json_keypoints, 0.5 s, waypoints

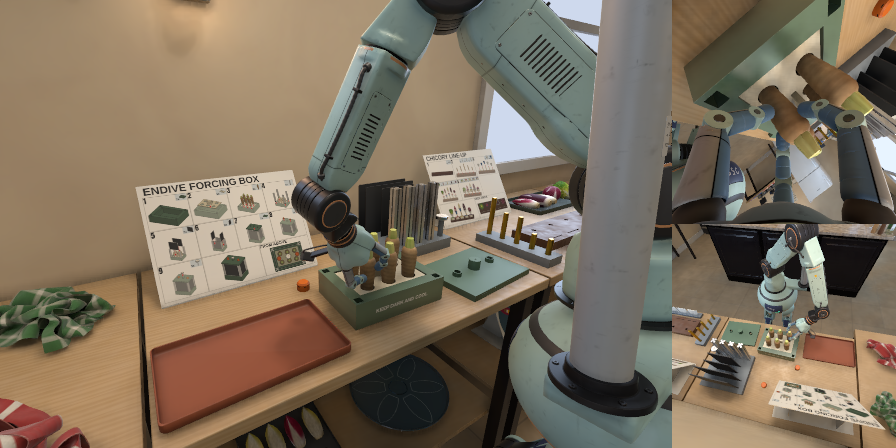R 334 182 111, 27 -60 -76, 36 -67 65, 33, tips 0 -21 144, 23 13 145, -23 12 145. Base. Camera -180 585 449, 80 -50 -34, -54 -84 0
{"arm": {"points": [301.4, 253.7, 202.1, 324.7, 199.7, 94.2, 343.4, 164.6, 128.7], "thumb": [0.0, -21.0, 144.1], "index": [22.9, 13.1, 145.5], "middle": [-22.8, 11.5, 145.5]}, "base": [0.0, 0.0, 0.000]}

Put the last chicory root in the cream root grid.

{"arm": {"points": [301.5, 253.9, 201.8, 322.7, 203.7, 90.4, 345.3, 161.4, 131.7], "thumb": [0.0, -26.0, 144.3], "index": [28.0, 15.6, 145.8], "middle": [-27.5, 14.4, 145.6]}, "base": [-0.1, 0.2, 0.000]}
